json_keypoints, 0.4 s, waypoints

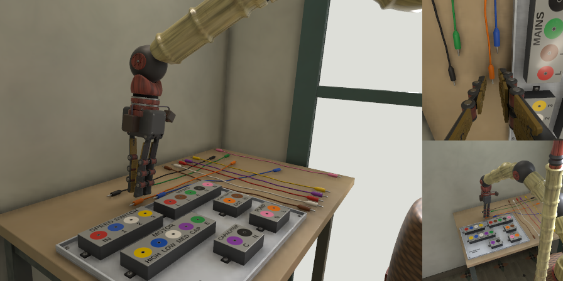R 673 345 48, -2 11 -99, -99 -14 1, 22. Camera 107 736 316, 65 -73 -22, -74 -67 6
{"arm": {"points": [676.4, 331.0, 167.5, 694.1, 347.7, 48.1, 652.7, 341.7, 48.5]}}

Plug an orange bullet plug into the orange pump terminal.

{"arm": {"points": [678.9, 329.5, 135.7, 698.7, 333.1, 15.6, 657.5, 325.5, 15.9]}}
